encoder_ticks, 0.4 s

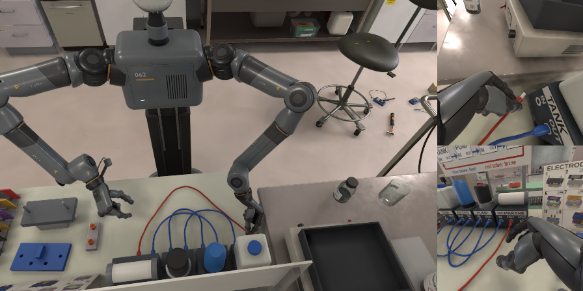R joints 66 85 -124 116 -76 -26 -151, 412 -169 953, 6 67 -74, 100 -10 -1, 19, tips 26 20 124, 26 72 125, 6 40 65, -13 38 59. L joints 75 67 -128 115 18 -55 -139, 525 275 901, 63 -32 -71, 5 -89 45, 0, tips 30 -37 125, 25 -61 126, 6 -40 65, -13 -38 59. Torso joints 792. Base. Camera 918 36 1937, -61 14 -78, 15 99 6
2800,3018,639,3369,1187,1755,331,19,26,20,124,26,72,125,6,40,65,-13,38,59,2900,2808,587,3358,2255,1423,469,0,30,-37,125,25,-61,126,6,-40,65,-13,-38,59,792,0,0,2048

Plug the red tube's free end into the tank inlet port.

2800,3018,639,3369,1188,1754,331,20,26,20,124,26,72,125,6,40,65,-13,38,59,2917,2821,574,3357,2259,1464,419,0,30,-43,124,24,-56,125,6,-40,65,-13,-38,60,792,0,0,2048
